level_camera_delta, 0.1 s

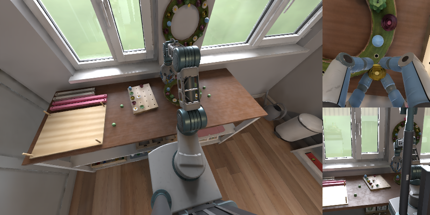R 48 609 693, 0 100 0, -91 0 42, 26, tips 0 -20 157, 22 0 157, 0 25 157, -23 0 157. Base. Camera 1490, 0 82 57, 100 0 0

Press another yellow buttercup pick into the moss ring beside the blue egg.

R500518499500500500485t500521489i466501478m500466479r533501479 B500500500
